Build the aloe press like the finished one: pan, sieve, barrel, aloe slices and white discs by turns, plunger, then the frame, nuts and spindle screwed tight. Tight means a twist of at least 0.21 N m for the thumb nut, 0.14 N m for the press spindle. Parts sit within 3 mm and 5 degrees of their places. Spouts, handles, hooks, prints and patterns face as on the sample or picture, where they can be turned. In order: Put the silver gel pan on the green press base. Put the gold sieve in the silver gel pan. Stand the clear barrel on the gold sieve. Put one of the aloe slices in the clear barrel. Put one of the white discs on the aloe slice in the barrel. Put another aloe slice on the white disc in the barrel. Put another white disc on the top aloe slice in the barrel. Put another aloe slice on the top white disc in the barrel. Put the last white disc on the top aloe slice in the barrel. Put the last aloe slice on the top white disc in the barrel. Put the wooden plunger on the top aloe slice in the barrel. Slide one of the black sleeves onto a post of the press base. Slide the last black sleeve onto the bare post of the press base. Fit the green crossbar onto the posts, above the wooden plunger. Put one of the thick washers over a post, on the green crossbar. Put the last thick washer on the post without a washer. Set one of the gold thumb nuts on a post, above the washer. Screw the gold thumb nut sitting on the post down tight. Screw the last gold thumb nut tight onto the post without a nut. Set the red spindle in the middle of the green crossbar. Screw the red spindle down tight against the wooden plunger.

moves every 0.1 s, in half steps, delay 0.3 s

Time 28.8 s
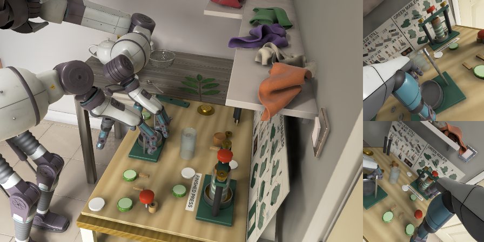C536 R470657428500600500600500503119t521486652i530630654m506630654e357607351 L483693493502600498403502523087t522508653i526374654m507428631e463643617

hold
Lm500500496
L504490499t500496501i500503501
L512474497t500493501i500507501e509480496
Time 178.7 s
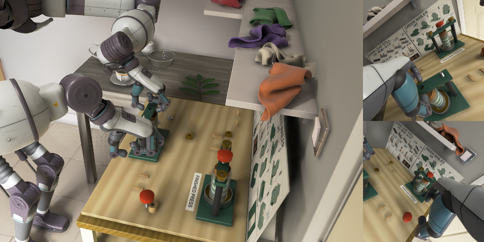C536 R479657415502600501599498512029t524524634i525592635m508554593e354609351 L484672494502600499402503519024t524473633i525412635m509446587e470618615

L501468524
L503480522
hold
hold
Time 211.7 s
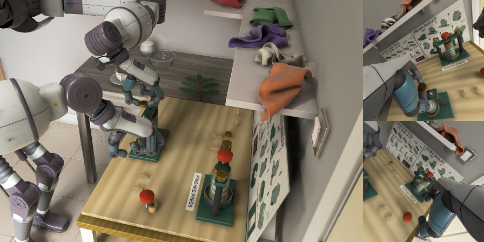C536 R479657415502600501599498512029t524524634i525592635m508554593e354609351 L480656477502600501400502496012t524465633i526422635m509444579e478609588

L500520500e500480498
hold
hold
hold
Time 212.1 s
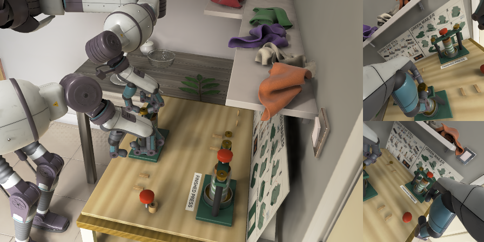C536 R479657415502600501599497512029t524524634i525592635m508554593e354609351 L480663477502600501400502496012t524465633i526422635m509444579e479602587

hold
L498504500
L498508502
L500508502
L502508500
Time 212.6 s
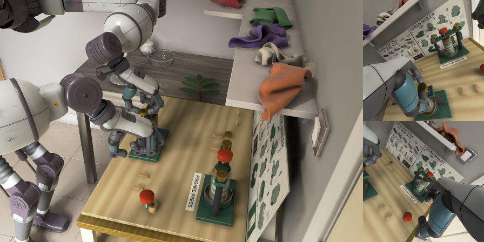C536 R479657415502600501599498512029t524524634i525592635m508554593e354609351 L480663477502600501400502496012t524465633i526422635m509444579e479601587

L500510500t503489496m500500499
L500510500
L500508500
L500506500
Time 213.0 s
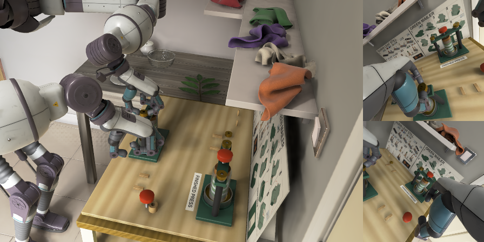C536 R479657415502600501599498512029t524524634i525592635m508554593e354609351 L480665477502600501400502496012t524465633i526422635m509444579e479603587

hold
L500500500
hold
hold
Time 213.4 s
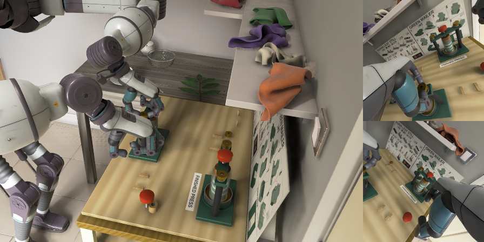C536 R479657415502600501599497512029t524524634i525592635m508554593e354609351 L480667477502600501400502496012t524465633i526422635m509444579e479604587

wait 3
Lt501496499i501503499m500500502
L498500498t500502500i500496500m500500503
Lt500503500i500496500m500500503
Lm500500503
Li500499500m500500503
hold
Lt500499500i500501500m500500502
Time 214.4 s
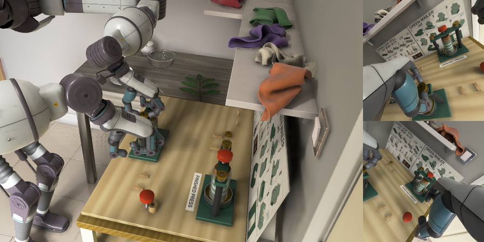C536 R479657415502600501599498512029t524524634i525592635m508554593e354609351 L479667477502600501400502496016t525467633i526418635m509445582e479604587

Lt500496499i500504499
Lt501492498i501509498
Lt501490498i501511497m500500501
Lt499491498i502510497
L500500500t498491498m500500501
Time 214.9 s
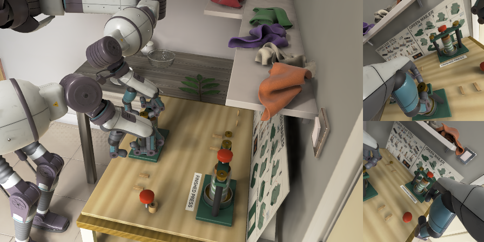C536 R479657415502600501599498512029t524524634i525592635m508554593e354609351 L479667477502600501400502496015t524466633i526418635m509445585e479604587

Lt497491497i503510496
Lt497491497i505510496
Lt496490497i505511496m500500501
Lt496489497i504511496
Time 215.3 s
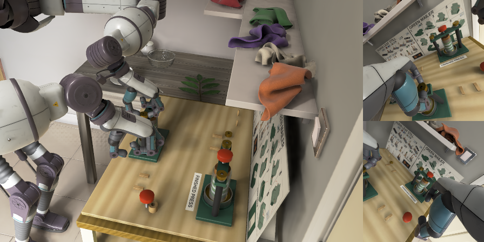C536 R479657415502600501599498512029t524524634i525592635m508554593e354609351 L479667477502600501400502496011t523464633i527421635m509445586e479604587

Lt497489497i502511496
Lt498488497i501511496
Li500511496
Lt497499500i503502500
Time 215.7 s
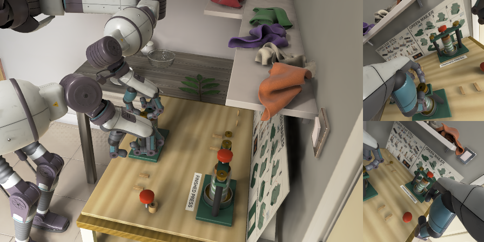C536 R479657415502600501599498512029t524524634i525592635m508554593e354609351 L479667477502600501400502496008t516462633i534423635m509445587e479604587

Lt496502500i503498500
Lt497503500i503497500
Lt501504500i499495500
Lt509505500i493494500
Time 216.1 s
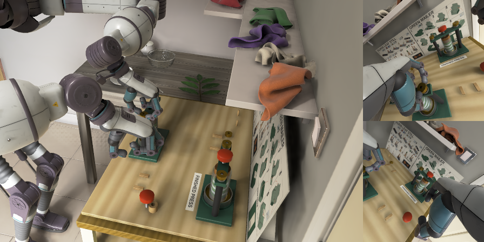C536 R479657415502600501599497512029t524524634i525592635m508554593e354609351 L479666477502600501400502496003t510459633i540427635m509445587e479604587

Lt514505500i488494500
Lt514504500i488496500
Lt508500499i492501499
Lt504495498i497507498
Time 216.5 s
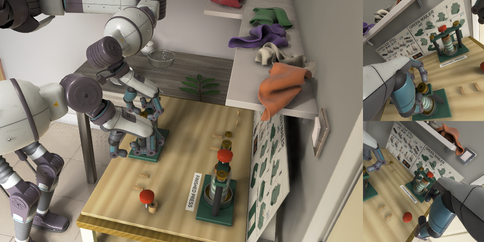C536 R479657415502600501599498512029t524524634i525592635m508554593e354609351 L480667477502600501400502496011t511464633i539421635m509445587e479604587

Lt501491498i500511497
Lt499491498i501510497
Li502509497
Lt498491498i503509497
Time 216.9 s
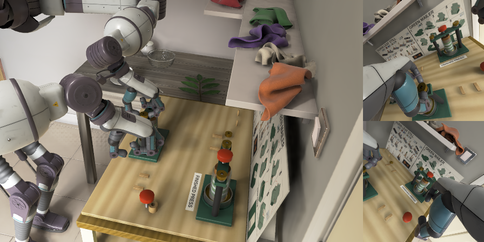C536 R479657415502600501599498512029t524524634i525592635m508554593e354609351 L480667477502600501400502496013t524466632i527420634m509445587e479604587

Lt497491498i504510497
Lt496490497i504510496
Lt496489497i504511496
Lt496489497i503511496
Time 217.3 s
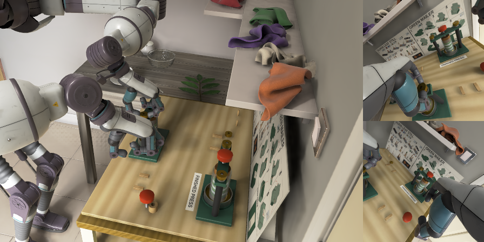C536 R479657415502600501599498512029t524524634i525592635m508554593e354609351 L480667477502600501400502496011t523464633i527421635m509445587e479604587

Lt497488497i502512496
Lt499488497i501512496
Lt497497500i503503499
Lt497500500i503500499
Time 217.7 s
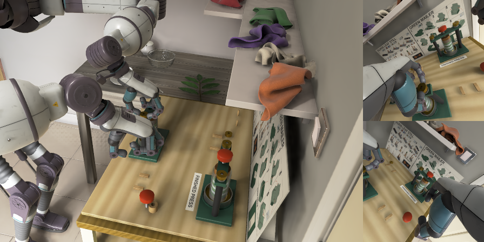C536 R479657415502600501599497512029t524524634i525592635m508554593e354609351 L479666477502600501400502496008t516462633i535423636m509445587e479604587

Lt496502500i503497500
Lt499504500i501496500
Lt505505500i495494500
Lt512505500i489494500
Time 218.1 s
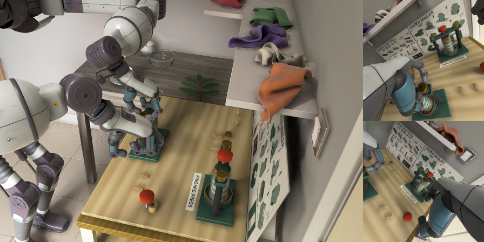C536 R479657415502600501599498512029t524524634i525592635m508554593e354609351 L479666477502600501400502496004t510460633i540426635m509445587e479604587

Lt515504500i487495500
Lt511501500i491499500
Lt505497499i495504499
Lt502492498i499509498
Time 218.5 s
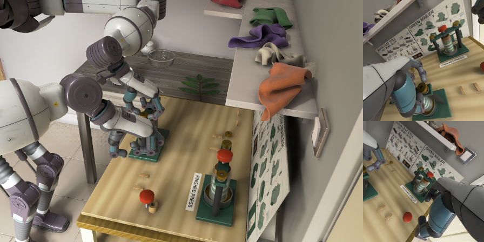C536 R479657415502600501599498512029t524524634i525592635m508554593e354609351 L480667477502600501400502496013t514465633i536419635m509445587e479604587

Lt501490497i501511497
Lt499491498
Lt498492498i503509497
Lt497491497
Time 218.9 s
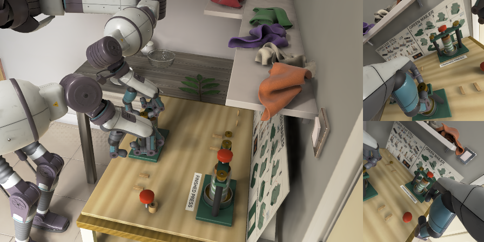C536 R479657415502600501599498512029t524524634i525592635m508554593e354609351 L480667477502600501400502496013t524465633i527420635m509445587e479604587

Lt496491497i504510496
Lt496490497i504511496
Lt496489497i504511496
L500502500500500500500t497488497i503512496
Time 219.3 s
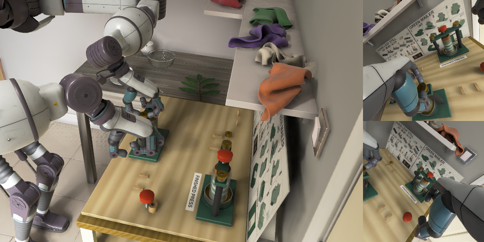C536 R479657415502600501599497512029t524524634i525592635m508554593e354609351 L479666477502600501400502496011t522464633i528421635m509445587e479604587

Lt498488497i501512496
Lt500488497
Lt497499500i502501500
Lt496502500i503497500
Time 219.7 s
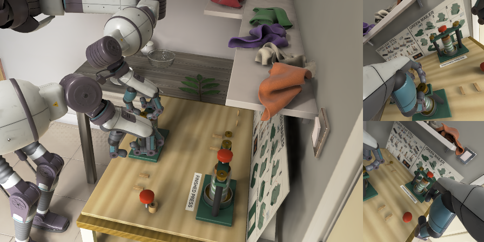C536 R479657415502600501599497512029t524524634i525592635m508554593e354609351 L479666477502600501400502496008t515462633i535423635m509445587e479604587

hold
Lt503504499i498495499
Lt510505499i492494499
Lt514505500i487494500
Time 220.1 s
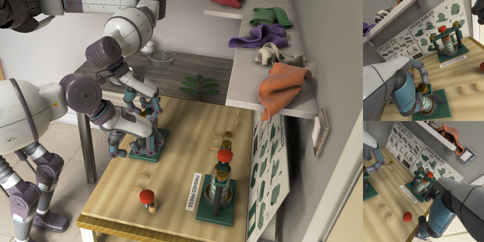C536 R479657415502600501599497512029t524524634i525592635m508554593e354609351 L479667477502600501400502496005t509461634i541426635m509445587e479604587

Lt512503500i488497500
Lt507499500i493502500
Lt503494498i498508498
Lt502490498i501511498
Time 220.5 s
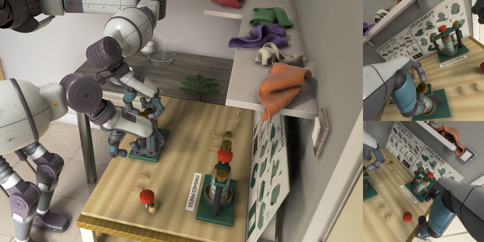C536 R479657415502600501599498512029t524524634i525592635m508554593e354609351 L479667477502600501400502496014t517466633i533418635m509445587e479604587

Lt499491498i501510497
Li502509497
Lt498491497i503509496
Lt497491497i505510496
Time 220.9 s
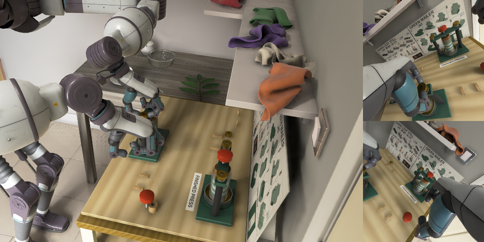C536 R479657415502600501599498512029t524524634i525592635m508554593e354609351 L480667477502600501400502496011t524464633i526421635m509445587e479604587

Lt496490497i505511496
Lt495489497i504511496
Lt496488497i502512496
Lt498488497i501512496
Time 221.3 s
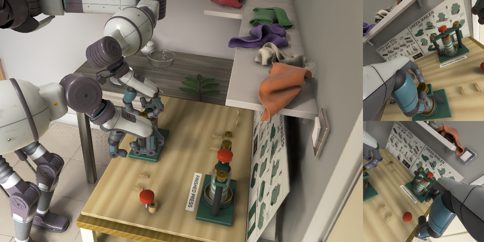C536 R479657415502600501599498512029t524524634i525592635m508554593e354609351 L479666477502600501400502496010t521463633i531421636m509445587e479604587

Lt500488497
Lt498498500i503503499
Lt496501500i503499499
Lt496502500i503497500
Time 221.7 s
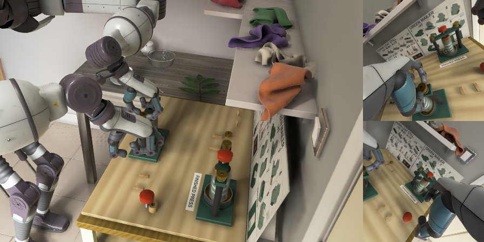C536 R479657415502600501599497512029t524524634i525592635m508554593e354609351 L479666477502600501400502496006t512461633i538425636m509445587e479604587

Lt500504500i500496500
Lt507504500i494494500
Lt513505500i488494500
Lt514504500i487495500
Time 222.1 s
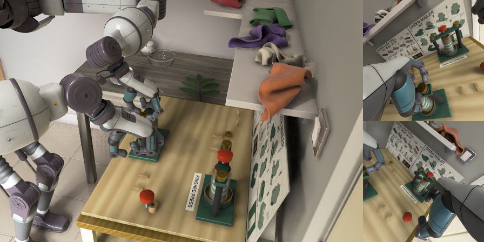C536 R479657415502600501599498512029t524524634i525592635m508554593e354609351 L479667477502600501400502496007t508462633i542424635m509445587e479604587

Lt510501499i492500499
Lt505496498i497506498
Lt502491498i500510498
Lt501490498i501510498
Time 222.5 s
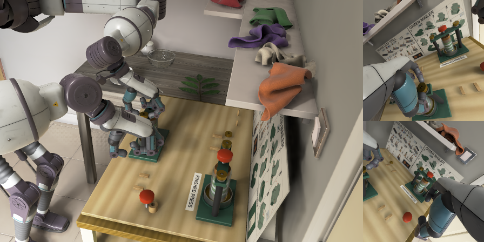C536 R479657415502600501599497512029t524524634i525592635m508554593e354609351 L479667477502600501400502496016t522467633i528417635m509445587e479604587

Lt498491498i501509497
Li502509497
Lt497491497i504510496
Lt496491497i505510496
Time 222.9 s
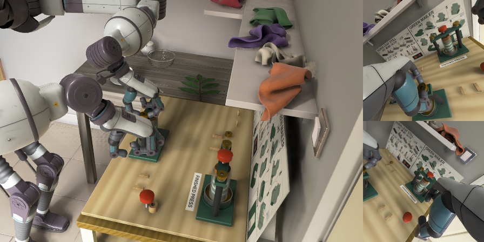C536 R479657415502600501599498512029t524524634i525592635m508554593e354609351 L480667477502600501400502496011t525464633i527421635m509445587e479604587

Lt495490497i505511496
Lt495489497i503512496
Lt497488497i502512496
Lt498488497
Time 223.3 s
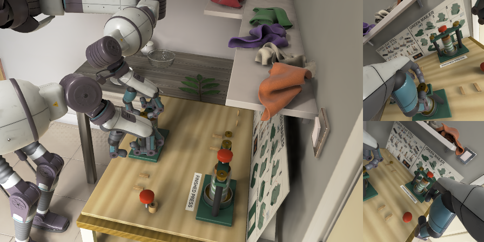C536 R479657415502600501599497512029t524524634i525592635m508554593e354609351 L479666477502600501400502496010t520463633i532421635m509445587e479604587

Lt501488497i499510496
Lt497499500i503500500
Lt496502500i503497500
Lt498504500
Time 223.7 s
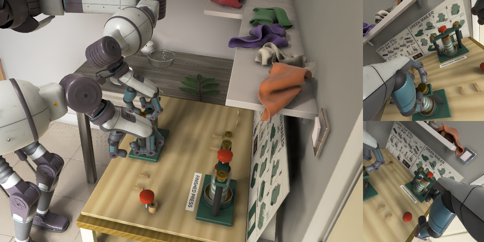C536 R479657415502600501599497512029t524524634i525592635m508554593e354609351 L479666477502600501400502496005t511460633i539426635m509445587e479604587

Lt504504500i497495500
Lt511505500i490494500
Lt515504500i487494500
Li489498499
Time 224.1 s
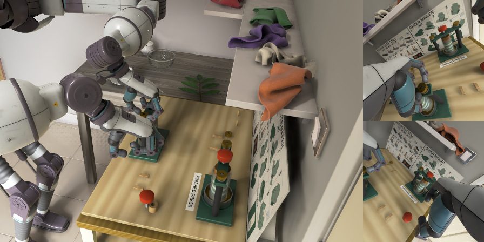C536 R479657415502600501599498512029t524524634i525592635m508554593e354609351 L479667477502600501400502496007t508462633i542424635m509445587e479604587

Lt506498499i494503499
Lt503493498i499509498
Lt502490498i501511498
Lt499491498i501510497
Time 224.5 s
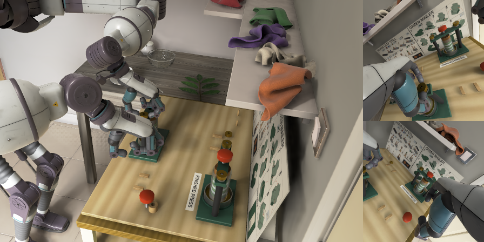C536 R479657415502600501599497512029t524524634i525592635m508554593e354609351 L479667477502600501400502496015t523467633i527418635m509445587e479604587

Li502509497
Lt497491497i503510496
Lt496490497i505510496
Lt496490497i505511496
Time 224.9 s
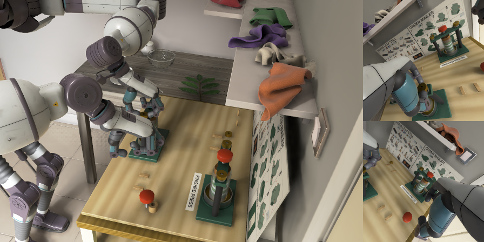C536 R479657415502600501599498512029t524524634i525592635m508554593e354609351 L480666477502600501400502496011t524464633i526421635m509445587e479604587

Lt496489497i505512496
L500504500t497488497i503512496
Lt498487497i501512496
hold
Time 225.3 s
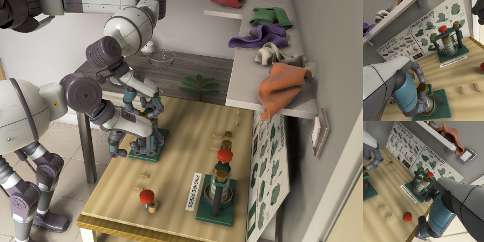C536 R479657415502600501599497512029t524524634i525592635m508554593e354609351 L480666477502600501400502496010t518463633i533422636m509445587e479604587

Lt498498500i502502500
Lt497502500i503499500
Lt497503500i502497500
Lt502504499i499495499
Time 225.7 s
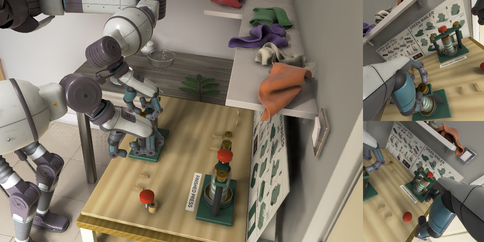C536 R479657415502600501599497512029t524524634i525592635m508554593e354609351 L479666477502600501400502496004t510460633i540426635m509445587e479604587

Lt508505499i492494499
Lt514505500i488494500
Lt513503500i488496500
Lt508500500i492501500
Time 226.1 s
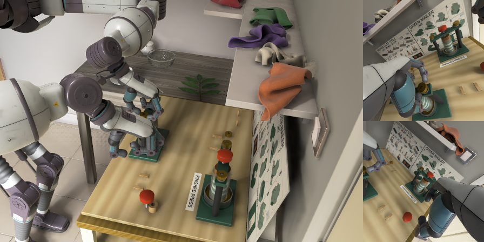C536 R479657415502600501599498512029t524524634i525592635m508554593e354609351 L480667477502600501400502496010t510463633i540422635m509445587e479604587

Lt504495499i497507499
Lt502491498i500511497
Lt499490498i501511497
Li502510497
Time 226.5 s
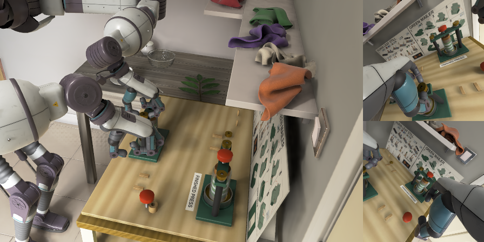C536 R479657415502600501599497512029t524524634i525592635m508554593e354609351 L479667477502600501400502496015t524467633i527418635m509445587e479604587

Lt498491497i503510496
Lt497490497i504510496
Lt496490497i505511496
Lt496489497i505512496
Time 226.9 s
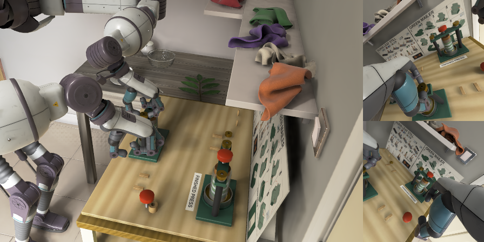C536 R479657415502600501599498512029t524524634i525592635m508554593e354609351 L480667477502600501400502496012t523465633i526421636m509445587e479604587

Lt497488497i504512496
Lt498487497i502512496
Li500511496
Lt497498500i502503499
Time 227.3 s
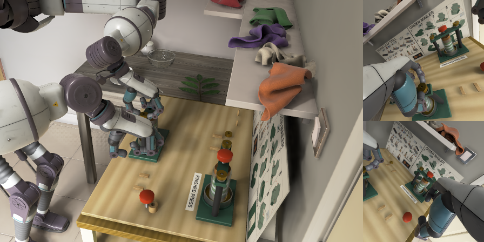C536 R479657415502600501599498512029t524524634i525592635m508554593e354609351 L479667477502600501400502496009t516463633i535423636m509445587e479604587

Lt497501500i503500500
Lt496502500i502497500
Lt499503500i500496500
Lt505504500i495494500
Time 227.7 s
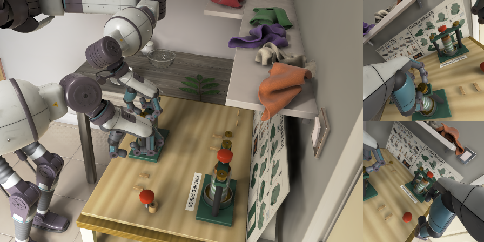C536 R479657415502600501599497512029t524524634i525592635m508554593e354609351 L479667477502600501400502496005t510460633i540426635m509445587e479604587

Lt512505500i489494500
Lt514504500i487495500
Lt511502499i491499499
Lt506497499i496505499
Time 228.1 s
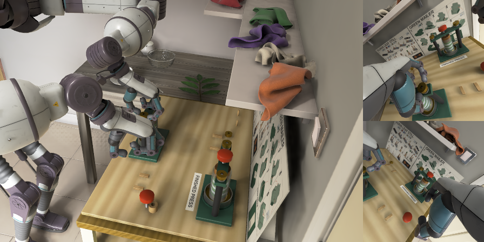C536 R479657415502600501599498512029t524524634i525592635m508554593e354609351 L480667477502600501400502496010t510463633i540422635m509445587e479604587

Lt502492498i499510497
Lt501490498i500511497
Lt499491498i502510497
Lt498491497
